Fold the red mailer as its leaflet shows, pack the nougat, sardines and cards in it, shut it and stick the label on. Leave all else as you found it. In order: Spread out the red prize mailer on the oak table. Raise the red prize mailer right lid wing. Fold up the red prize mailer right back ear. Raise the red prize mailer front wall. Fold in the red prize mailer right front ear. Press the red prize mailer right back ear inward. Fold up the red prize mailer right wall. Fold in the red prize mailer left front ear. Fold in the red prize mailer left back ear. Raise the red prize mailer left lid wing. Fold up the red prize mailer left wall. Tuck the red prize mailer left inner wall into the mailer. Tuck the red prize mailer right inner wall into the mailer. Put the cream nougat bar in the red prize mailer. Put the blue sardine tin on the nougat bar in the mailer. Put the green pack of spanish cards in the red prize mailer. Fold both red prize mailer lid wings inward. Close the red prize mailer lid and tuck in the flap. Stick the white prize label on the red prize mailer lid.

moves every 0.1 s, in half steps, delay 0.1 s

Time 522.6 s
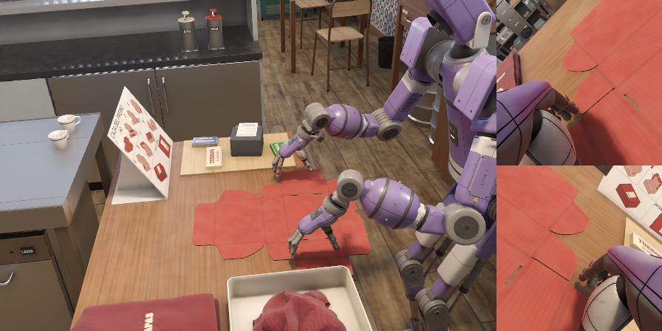C531 R526724612514599499401514503096t515490624i521603625m504603626r488605622e609697638 L535725512506599488600493493096t515512623i521394624m505395626r487393622e624695491

R468486497471526487500t500510502i500492501m500497500r500496500 L526500541491536511500
R470486497471524487500t500504501i500498500 L526498539493536511500
R470486499471524487500t500509502i500498501m500498500r500496500 L526498539493536511500
R470486501471524489500t500499499i500502499r500499500 L526498541493538511500
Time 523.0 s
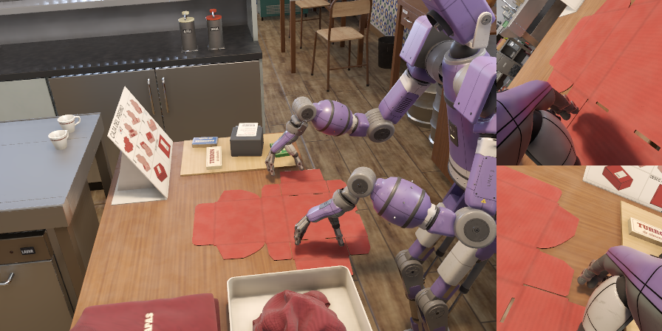C531 R519721610522594474405526516088t515496625i521599626m504600626r488600622e601695633 L540725520493598481594501467096t515512623i521394624m504393626r487393622e630695488

R468488501471524489500t500501500i500499500m500499500r500496500 L526498541491538511500
R468488499471524489500t500510501i500494501m500496500e470480501 L526500539491538511500
R470488499471524487500t500502500i500499500m500497500r500497500e471478509 L526500539493536513500
R470486501471526487500t500501499i500498499m500496500r500497500e472480503 L526500539493536513500
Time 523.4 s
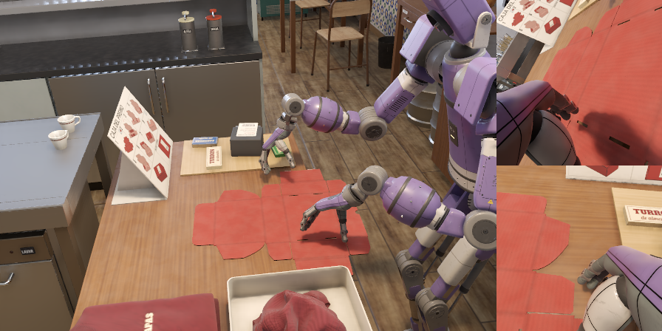C531 R513718609523584451412539526078t515503626i521595627m504598626r488597622e595691632 L545724529478595479582506443096t515512623i521394624m504393626r487393622e635693484

R470488501471526487500t500498499m500496500r500496500 L528500541491538511500
R468488501473526489500t500501499i500498499m500496500r500496500 L526498539491538511500
R468488499471524489500t500505500i500498500m500499500r500496500e477482506 L524498539493536511500
R470488501471524489500t500516500i500491501m500496500e479480512 L526500537493536511500
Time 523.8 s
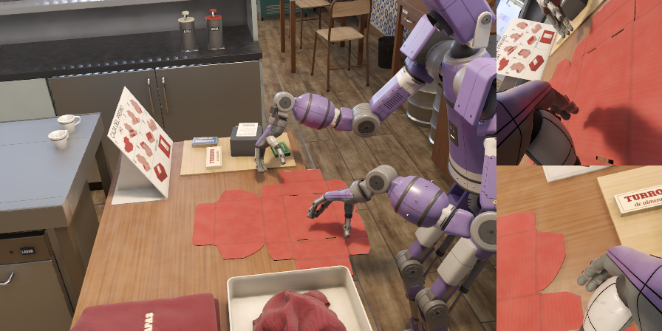C531 R506715608519570431421553531076t515502624i521593625m504594626r488592622e589687631 L550724537465591480563508422096t515512623i521394624m504393626r487393622e637692480

R472488503471524487500t500502500i500496500r500497500 L526500537491538511500
R470488501471526487500t500499500i500496500m500495500r500497500 L526500537491538511500
R470490501471526487500t500503500m500498500r500496500 L526500537493538511500
R470490501473524489500t500516499i500494500m500497500 L524498539493536511500
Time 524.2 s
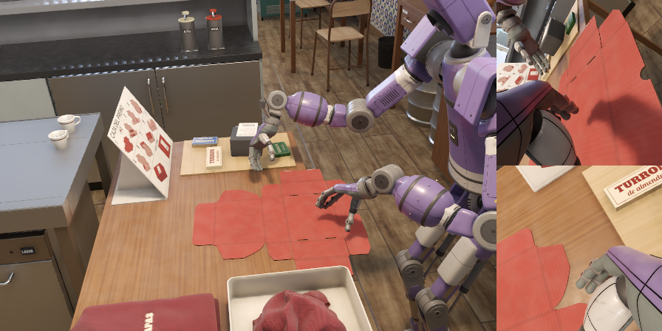C531 R499712608511551415433567532066t515508625i521588626m504589626r488588622e585683631 L555723545452587486538506408096t515512623i521394624m504393626r487393622e636689476

R470490501473524489500t500501500i500497500m500497500r500497500e485484508 L524500537491536511500
R470490501471524489500t500497500i500497500m500495500r500497500e487484511 L524504535491534511500
R474494503473524489500i500499500m500495500r500497500 L521510530493530509500
R478506500475520491500m500497500 L514522520495520506500
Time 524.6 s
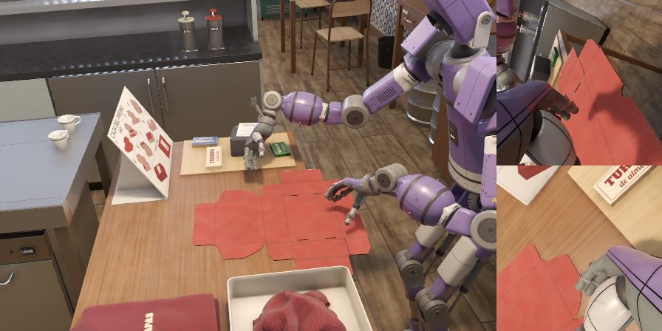C531 R493709608499533405444578527058t515511625i521584626m504584626r488584622e582679632 L559724553443582494515503401096t515512623i521394624m504393626r487393622e634687474

R484522496479514494500 L507536509498510504500
R493538493482506496500 L504530502
R499548494484502498500 L500514500502502500500
R500538496
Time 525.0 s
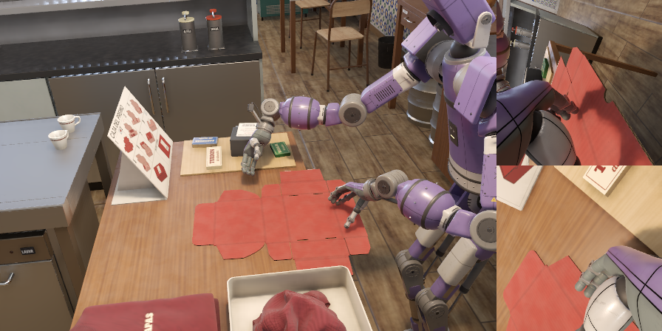C531 R491715607494519402448583519058t515510625i521583626m504583626r488584622e580677631 L560729554441581496510502400096t515512623i521394624m504393626r487393622e635687474

L498500500500500500500
hold
hold
R500500500500500500500 L500514500
